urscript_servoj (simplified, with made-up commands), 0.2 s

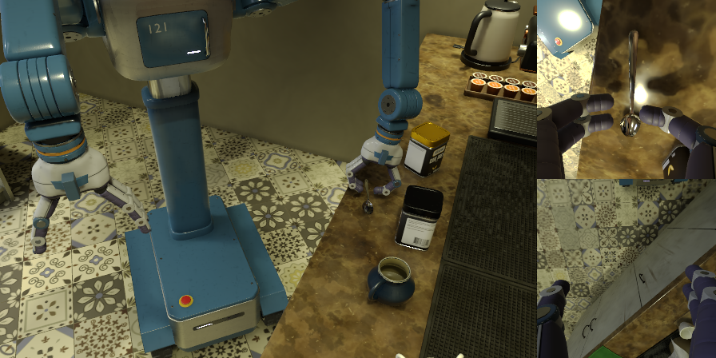R joints 133 0 64 0 -68 -90, 659 -225 1068, 0 0 -100, 0 100 0, 126, tips 0 -75 146, 12 74 147, -12 74 147. L joints 128 43 101 -29 -27 -129, 481 372 825, 4 -22 -97, 50 85 -17, 26, tips 0 22 129, 12 -21 131, -12 -21 131. Torso joints 744. Camera 1187 -137 1547, -73 26 -63, 34 94 0
right: servoj([2.3134, -0.0011, 1.1143, 0.0002, -1.1823, -1.5692])
right: rq_move(0)
right: set_thumb([0.000, -0.075, 0.146])
right: set_index([0.012, 0.074, 0.147])
right: set_middle([-0.012, 0.074, 0.147])
left: servoj([2.2309, 0.7475, 1.7615, -0.5016, -0.4650, -2.2447])
left: rq_move(203)
left: set_thumb([0.000, 0.022, 0.129])
left: set_index([0.012, -0.021, 0.131])
left: set_middle([-0.012, -0.021, 0.131])
set_torso([0.744])

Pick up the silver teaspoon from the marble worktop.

right: servoj([2.3116, -0.0014, 1.1112, 0.0003, -1.1838, -1.5690])
left: servoj([2.1927, 0.7299, 1.7511, -0.4550, -0.4365, -2.2831])
left: rq_move(202)
left: set_thumb([0.000, 0.022, 0.130])
